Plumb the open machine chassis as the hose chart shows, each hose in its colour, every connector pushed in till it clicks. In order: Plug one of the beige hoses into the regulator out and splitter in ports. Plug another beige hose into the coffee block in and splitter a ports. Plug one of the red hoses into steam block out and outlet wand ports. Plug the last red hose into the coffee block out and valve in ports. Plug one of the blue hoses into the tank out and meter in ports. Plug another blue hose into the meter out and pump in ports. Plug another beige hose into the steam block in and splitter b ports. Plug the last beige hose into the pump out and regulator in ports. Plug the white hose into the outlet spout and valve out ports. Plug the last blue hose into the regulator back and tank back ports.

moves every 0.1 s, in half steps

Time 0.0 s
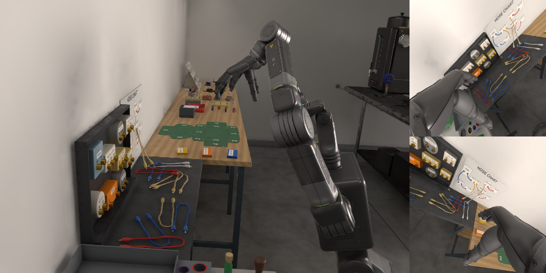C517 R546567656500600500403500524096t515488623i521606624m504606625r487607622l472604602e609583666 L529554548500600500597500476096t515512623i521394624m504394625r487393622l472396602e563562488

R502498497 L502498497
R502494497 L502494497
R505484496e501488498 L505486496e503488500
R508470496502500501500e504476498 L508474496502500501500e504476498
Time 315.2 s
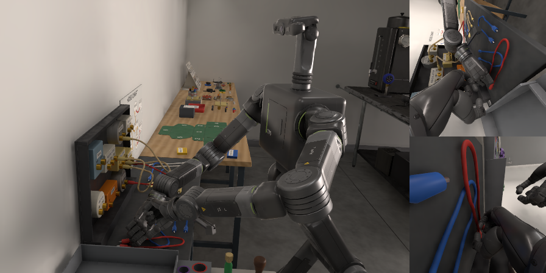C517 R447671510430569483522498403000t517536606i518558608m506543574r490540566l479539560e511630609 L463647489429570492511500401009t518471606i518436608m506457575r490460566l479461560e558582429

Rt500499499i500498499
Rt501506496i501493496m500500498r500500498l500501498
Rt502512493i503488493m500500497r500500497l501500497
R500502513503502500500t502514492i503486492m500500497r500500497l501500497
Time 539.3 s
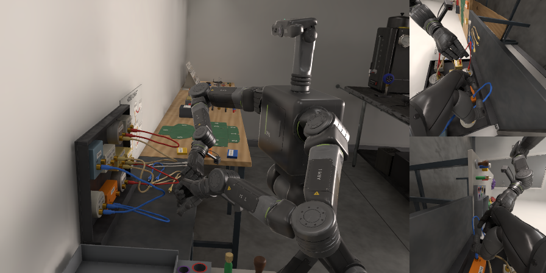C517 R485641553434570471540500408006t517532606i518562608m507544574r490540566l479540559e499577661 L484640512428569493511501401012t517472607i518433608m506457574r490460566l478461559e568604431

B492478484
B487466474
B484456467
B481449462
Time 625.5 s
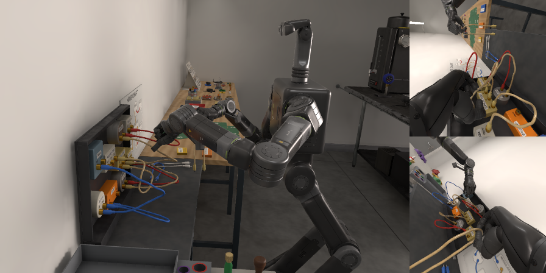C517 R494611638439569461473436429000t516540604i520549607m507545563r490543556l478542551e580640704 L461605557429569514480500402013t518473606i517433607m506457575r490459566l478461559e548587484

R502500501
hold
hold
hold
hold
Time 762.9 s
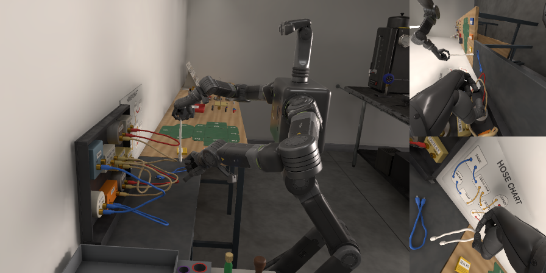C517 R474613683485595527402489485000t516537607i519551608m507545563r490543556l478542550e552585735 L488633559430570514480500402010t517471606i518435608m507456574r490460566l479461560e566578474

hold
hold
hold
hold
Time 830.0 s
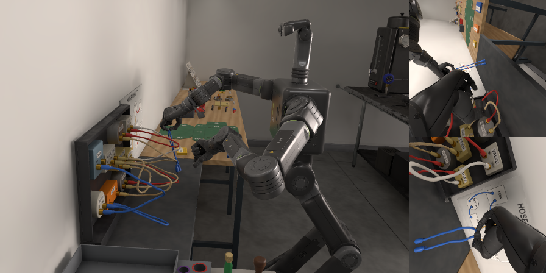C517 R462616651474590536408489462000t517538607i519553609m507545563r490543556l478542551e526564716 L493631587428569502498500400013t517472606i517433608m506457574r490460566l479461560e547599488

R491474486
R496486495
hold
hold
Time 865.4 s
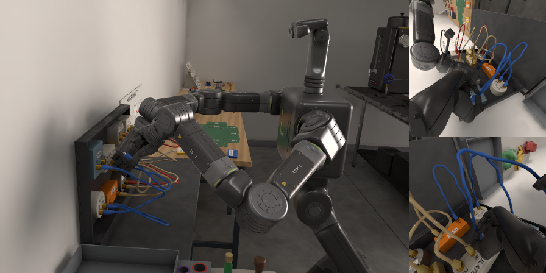C517 R436615530441571538499546411000t519536607i519555609m507545563r490543556l478541551e507570596 L453595494428569492498486401000t518463606i519445609m506455562r490457556l478458551e537597438

R478498513
hold
hold
R480498513499502502500
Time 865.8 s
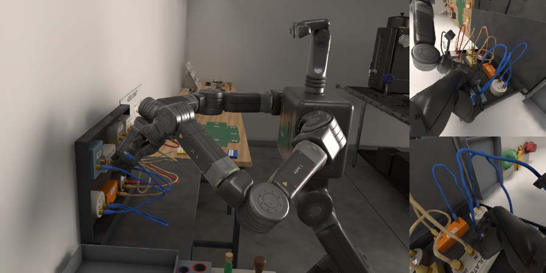C517 R436615530440571537499546411000t519536607i519555608m507545563r490543556l478541551e507570595 L454595494428568492498486401000t518463606i519445609m506455562r490457556l478458551e537597438

hold
Rt502523484
R476498519
R467496525
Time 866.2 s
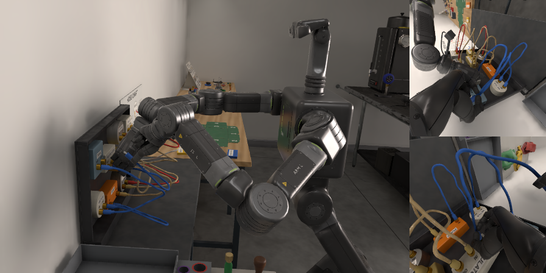C517 R436615530440571537499545411000t520536607i519555608m507545563r490543556l478541551e507570595 L453595494428568492498486401000t518463606i519445609m506455562r490457556l478458551e537597438

R463498527499504502500
R461498529
R460498530
R464498528
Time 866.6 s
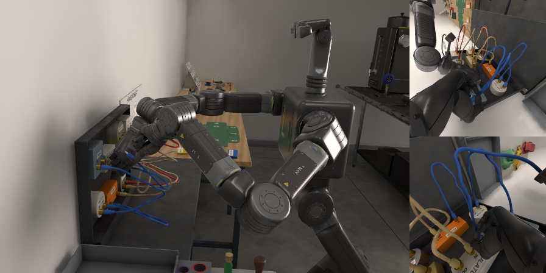C517 R435615530441572536499545411000t521536606i519555607m507545563r490543556l478541551e508570594 L454594493427568492498486401000t518463606i519445609m506455562r490457556l478458551e537597438

R475498521e498488499
R486498512
R487498510
hold
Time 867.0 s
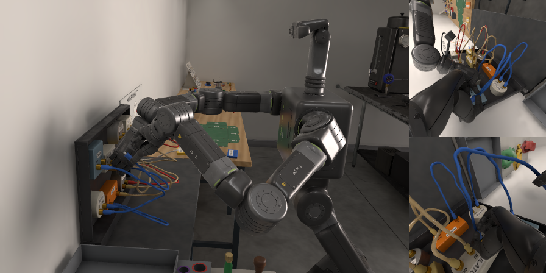C517 R435615530441571537498545411000t520536607i519555607m507545563r490543556l478541551e507569595 L453595494428569492498486401000t518463606i519445609m506455562r490457556l478458551e537597438

hold
hold
hold
hold
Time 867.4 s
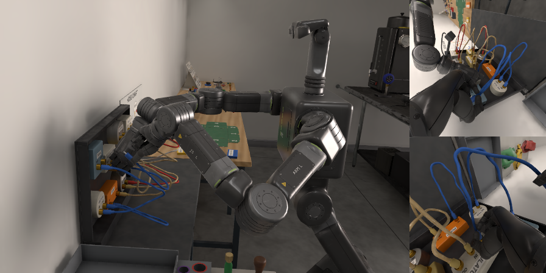C517 R435615530441571537498545411000t520536607i519555607m507545563r490543556l478541551e507569595 L453595494428569492498486401000t518463606i519445609m506455562r490457556l478458551e537597438

Rt500521486i504481488m500500501r500499501
Rt499510495i502492495m500499505r500498503l500499501
Rt497497499i499506500m499499509r500499505l501498506
Rt497491501i498512501m499501507r500499505l501498507
Rt496489502i496513501m500500506
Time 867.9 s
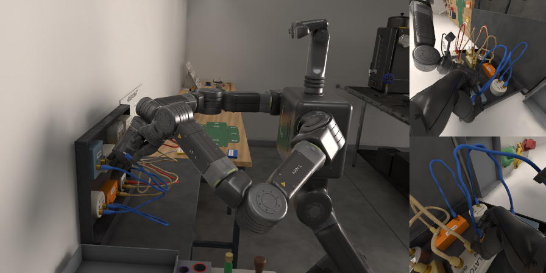C517 R433615531440571538497545411008t518531607i518563607m506545571r490541562l479539557e507569595 L453595494428569492498486401000t518463606i519445609m506455562r490457556l478458551e537597438

Rt498492501r500500502l500500503
R504496501500500500500t499498499i499502500r500500502
Ri500499500r500500502
R510488497t500501499r500500502
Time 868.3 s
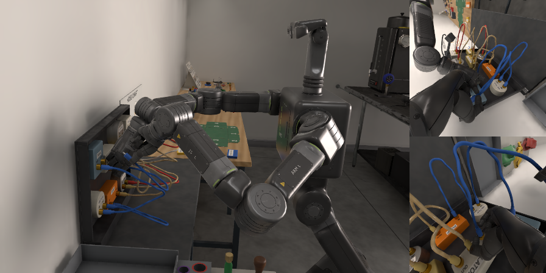C517 R433615531441571538497545411014t517527606i517568607m507544574r490541564l478539559e507569595 L453595494428569492498486401000t518463606i519445609m506455562r490457556l478458551e537597438

R517480488i500499500
R520474483r500499501
R518474486r500499501
R523464502496498502500
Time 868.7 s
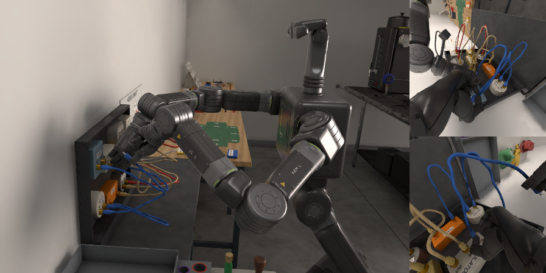C517 R436610528440571538497545411013t517527606i517567607m507544574r490540565l478539559e508567594 L453595494428569492498486401000t518463606i519445609m506455562r490457556l478458551e537597438

R541442523488498506500
R554432548483498510500
R560438567478496509500
R562448578478496509500 L504498511496500499500
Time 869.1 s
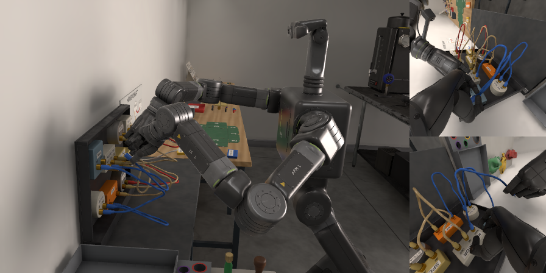C517 R446598537435571527497533406013t517527606i517567607m507544574r490540566l478539559e506563614 L453595494428569492498486401000t518463606i519445609m506455562r490457556l478458551e537597438

R560458584480498507500e520496627 L507498525491500498500
R559468586481500506500 L507500540486500495500
R559476588480500503500 L506502552480500493500
R559486591483500502500 L504508558476498492500
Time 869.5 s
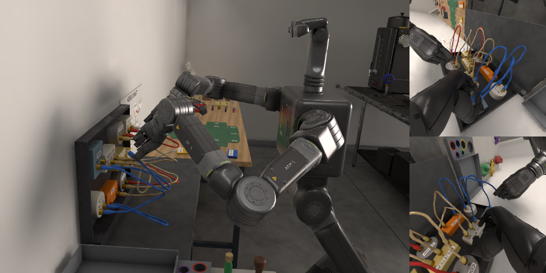C517 R458592554432571517497520402013t517527606i517567607m507544574r490540566l478539559e512563640 L454596502430570484497475403000t518463606i519445609m506455562r490457556l478458551e532595442

R558488593485500504500 L500508560473498493500
R560494594485498504500 L496514556473496493500
R559496596485500504500 L486518549473496493500
R557500594486500502500 L475524537474496491500
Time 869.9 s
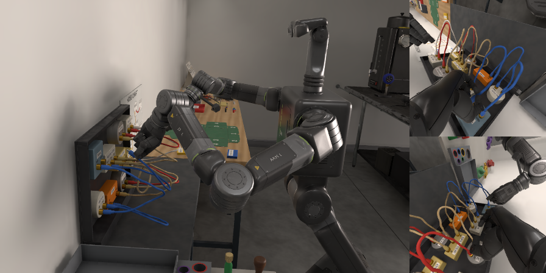C517 R470591573429570509496509400013t517527606i517567607m507544574r490540566l478539559e525568662 L451599512435569469497457410000t518463606i519445609m506455562r490457556l478458551e521592453

R556502589486500502500 L462530524480494490500
R549502579489500502500 L457530511487494490500
R541502563492500501500 L458520503t501491496i502509495
R527500540494500501500 L471510499497500498500t501490495i502510494
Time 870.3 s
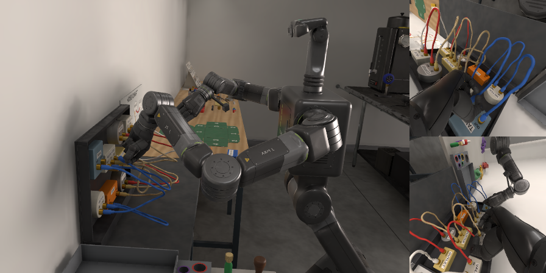C517 R479591588428569503497501400013t517527606i517567607m507544574r490540566l478539559e543571678 L443605515440570461498450413000t518463606i519445609m506455562r490457556l478458551e515590462

L487504498t501492496i502508495
R503498502 L498500496500500500500
hold
Li500508495
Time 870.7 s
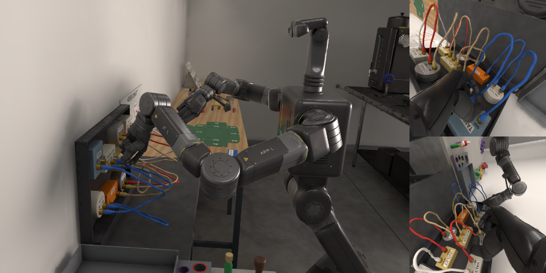C517 R479591589428570503497500400013t517527606i517567607m507544574r490540566l478539559e546571680 L442606514441570461498450414000t518463606i520445609m506455562r490457556l478458551e515590463

L503496500
hold
hold
R502498497 L504496498
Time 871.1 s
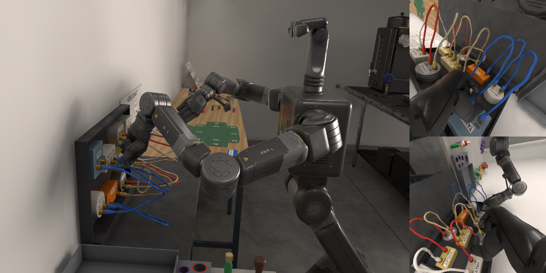C517 R479591589428570503497500400013t517527606i517567607m507544574r490540566l478539559e546571680 L442605514440570461498450414000t517463606i519445609m506455562r490457556l478458551e515590463

hold
hold
hold
L495500496502492491500
L489504494500484483500
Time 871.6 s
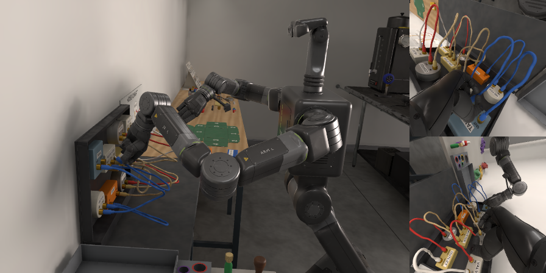C517 R479591589428570503497500400013t517527606i517567607m507544574r490540566l478539559e546571680 L442605514443572460498450413000t517463606i519445609m506455562r490457556l478458551e514589463

L486506495499482477500
L486508495499482477500
hold
L500500497501496496500
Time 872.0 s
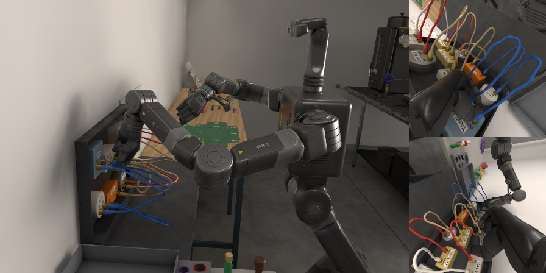C517 R479592589428570503497500400013t517527606i517567607m507544574r490540566l478539559e546571680 L439607513458579454501450413000t517463606i519445609m506455562r490457556l478458551e511586470

hold
hold
hold
hold
hold
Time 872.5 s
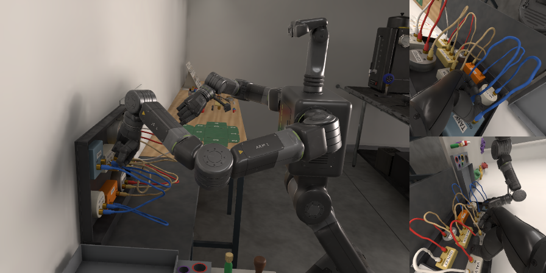C517 R479591589428570503497500400013t517527606i517567607m507544574r490540566l478539559e546571680 L439607513458579454501450413000t517463606i519445609m506455562r490457556l478458551e511586470

L500500497
hold
hold
hold
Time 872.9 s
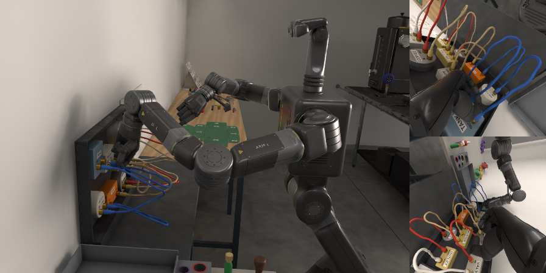C517 R479591589428570503497500400013t517527606i517567607m507544574r490540566l478539559e546571680 L439608513458579454501450413000t517463606i519445609m506455562r490457556l478458551e511586470

L504498498500512507500
L506498499500524513500
L507498498501528516500
L506498499502530514500
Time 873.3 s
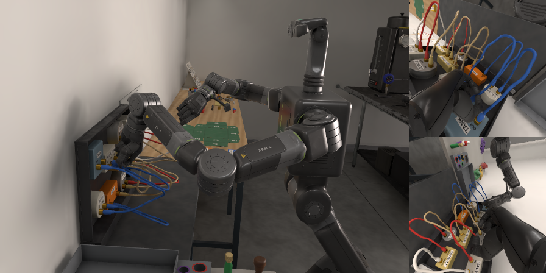C517 R479591589428570503497500400013t517527606i517567607m507544574r490540566l478539559e546571680 L439608513445575462492450414000t517463606i519445609m506455562r490457556l478458551e513588466

L506498499502530514500
L506498499502530514500
L505498496502528514500
L504496498503528512500
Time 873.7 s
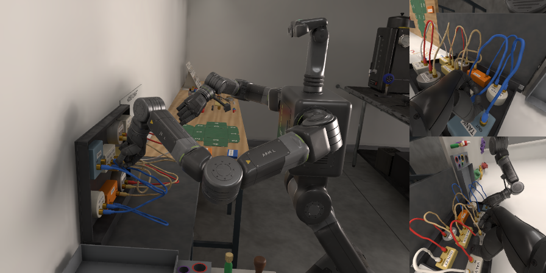C517 R479591589428570503497500400013t517527606i517567607m507544574r490540566l478539559e546571680 L439607513432569476479450416000t517463606i519445609m506455562r490457556l478458551e516591461

L504498498503518510500
hold
hold
L502498501
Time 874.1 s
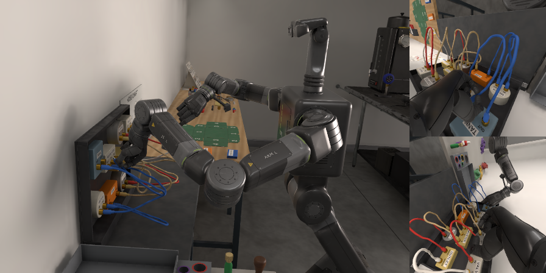C517 R479591589428570503497500400013t517527606i517567607m507544574r490540566l478539559e546571680 L439607513428567481476450417000t517463606i519445609m506455562r490457556l478458551e518592459

hold
L503498500
hold
L504498498
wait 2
L503498500
hold
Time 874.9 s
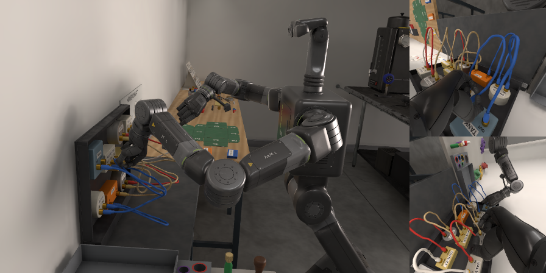C517 R479591589428570503497500400013t517527606i517567607m507544574r490540566l478539559e546571680 L439607514428567480476450417000t517463606i519445609m506455562r490457556l478458551e518592459

hold
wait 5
L500498500499490494500
L500498500497480490500
L499498502497476488500
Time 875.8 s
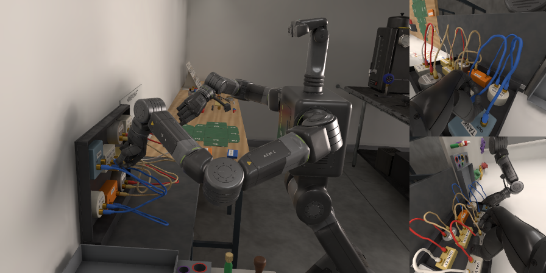C517 R479591589428570503497500400013t517527606i517567607m507544574r490540566l478539559e546571680 L439607513432569475479450416000t517463606i519445609m506455562r490457556l478458551e516591460

L497498500497474488500
L497498500497474488500
L497498500498474489500
L499498502500474487500
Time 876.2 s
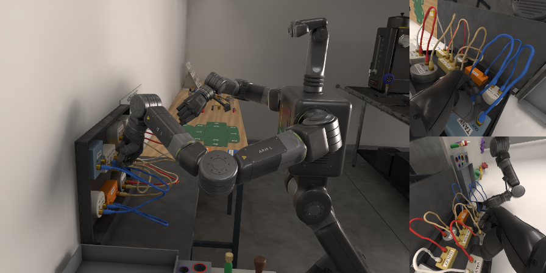C517 R479591589428570503497500400013t517527606i517567607m507544574r490540566l478539559e546571680 L439608513445574463491450414000t517463606i519445609m506455562r490457556l478458551e513588466

L499498502500474487500
L497496500500474487500
L498498499498476489500
L497498498500486493500
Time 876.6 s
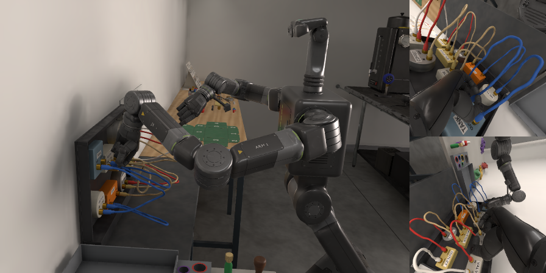C517 R479591589428570503497500400013t517527606i517567607m507544574r490540566l478539559e546571680 L439608513460579453502450414000t517463606i519445609m506455562r490457556l478458551e510586471

L496498499
L494498498500498500500
L493498500
L493496500500502500500
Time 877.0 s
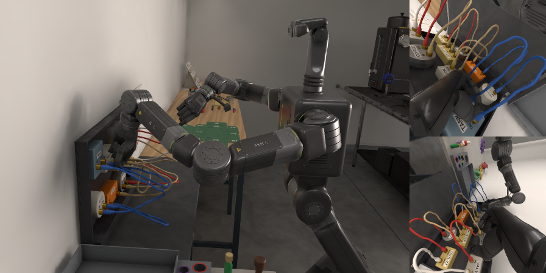C517 R479591589428570503497500400013t517527606i517567607m507544574r490540566l478539559e546571680 L437608513462579452504450414000t517463606i519445609m506455562r490457556l478458551e509585473

L496494499
L497492500500504503500
L499490502500504503500t501491495i502509494
L499488502500506500500t501489494i502511493
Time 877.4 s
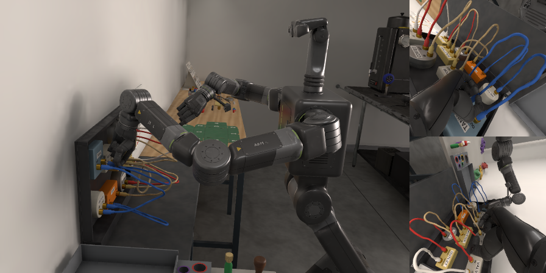C517 R480591589428570503497500400013t517527606i517567607m507544574r490540566l478539559e546571680 L436607513460579453502450414000t518463606i519445609m506455562r490457556l478458551e509584473

L499486502502508501500t501488493i503512492
L500488503500512510500t501486492i502514491
L502492501500516520500t501485491i502515490
L501494498501518526500t501484490
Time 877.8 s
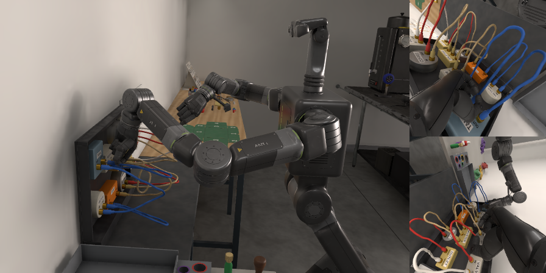C517 R479591589428570503497500400013t517527606i517567607m507544574r490540566l478539559e546571680 L436606514452576456498450414000t519463607i519445609m506455562r490457556l478458551e510585471

L501494498501516528500
L501492498501516528500
L500492500501514526500
L498492499502510517500
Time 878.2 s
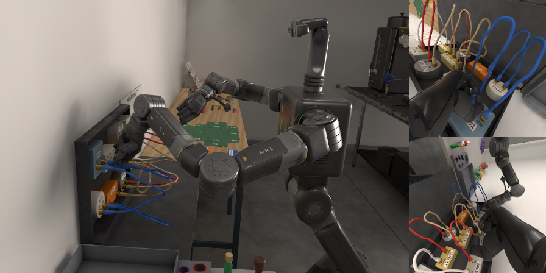C517 R479591589428570503497500400013t517527606i517567607m507544574r490540566l478539559e546571680 L436606514435567463497450414000t519463607i519445609m506455562r490457556l478458551e514590464

L498492499501504508500
hold
hold
hold
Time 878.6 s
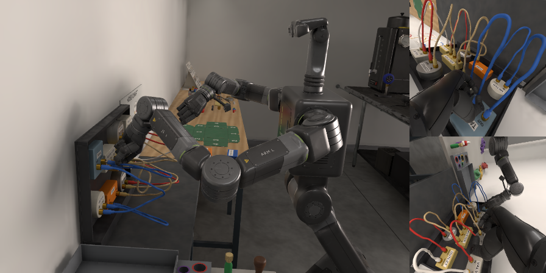C517 R479591589428570503497500400013t517527606i517567607m507544574r490540566l478539559e546571680 L436606514433565464497450414000t519463607i519445609m506455562r490457556l478458551e515591463

hold
hold
hold
hold
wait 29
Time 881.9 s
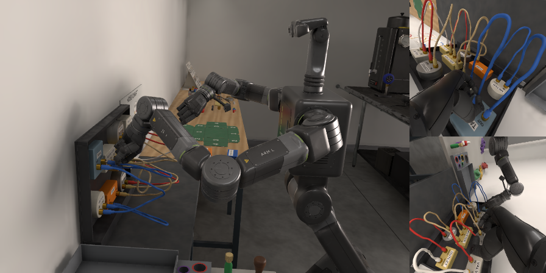C517 R479591589428570503497500400013t517527606i517567607m507544574r490540566l478539559e546571680 L436606514433565464497450414000t519463607i519445609m506455562r490457556l478458551e515591463

hold
hold
hold
hold
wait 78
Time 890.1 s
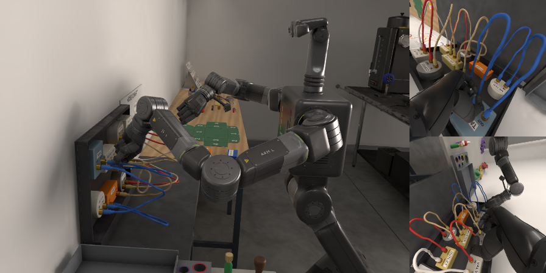C517 R479591589428570503497500400013t517527606i517567607m507544574r490540566l478539559e546571680 L436606514433565464497450414000t519463607i519445609m506455562r490457556l478458551e515591463

L497492498499502504500t501481488i504518487
L496492499501502506500t502479486i505520485
L491490498t502478485
L488490496502500504500i505521484
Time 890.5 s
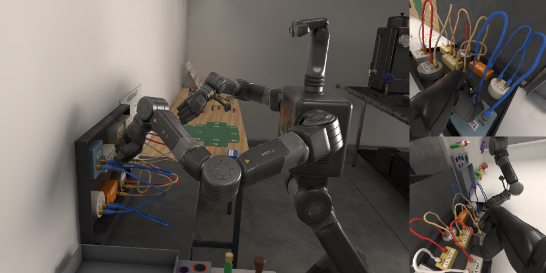C517 R480591589428570503497500400013t517527606i517567607m507544574r490540566l478539559e546571680 L436605515431564465497450414000t519463606i519445609m506455562r490457556l478458551e515591463

L484490495
L479490495
hold
L482490494
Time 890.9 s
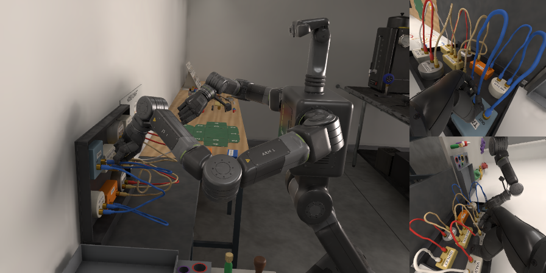C517 R480591589428569503497500400013t517527606i517567607m507544574r490540566l478539559e546571680 L435605514431564465497450413000t519463606i519445608m506455562r490457556l478458551e515591463

hold
hold
hold
L474492491499498504500
L467492488t503477485i505522484
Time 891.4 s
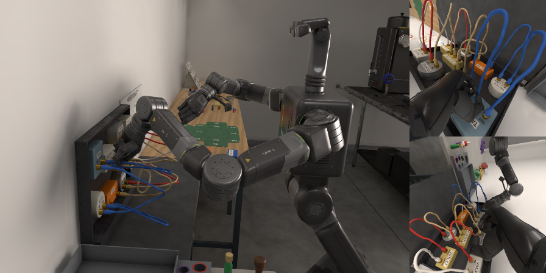C517 R480591589428569503497500400013t517527606i517567607m507544574r490540566l478539559e546571680 L434605514431563465497450414000t518463606i519445608m506455562r490457556l478458551e515591463

L462490487
L464490488
L462488487501498506500
L466488489
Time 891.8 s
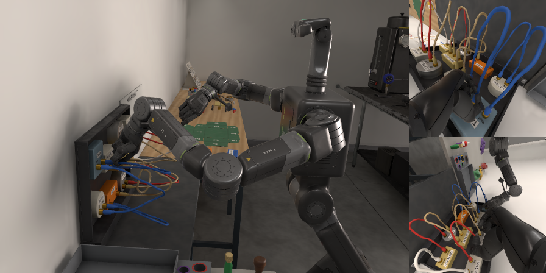C517 R481591589428569503497500400013t517527606i517567607m507544574r490540566l478539559e546571680 L434605514431564465497449414000t519462604i519445607m506455562r490457556l478458551e514590464

L476490495
L487492500
L490492500
L490492500
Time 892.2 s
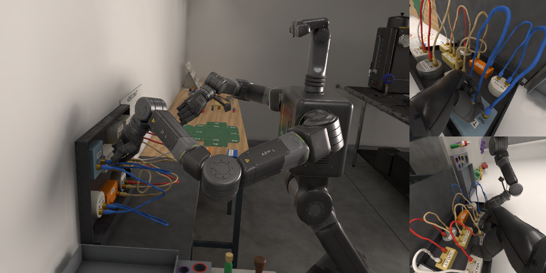C517 R480591589428570503497500400013t517527606i517567607m507544574r490540566l478539559e546571680 L434605514431563465498450414000t518462605i519445607m506455562r490457556l478458551e515591463

hold
hold
hold
Lt502481488i504519487m500500501r500500501
Lt501491496i502508494m500501505r500500503l501501503
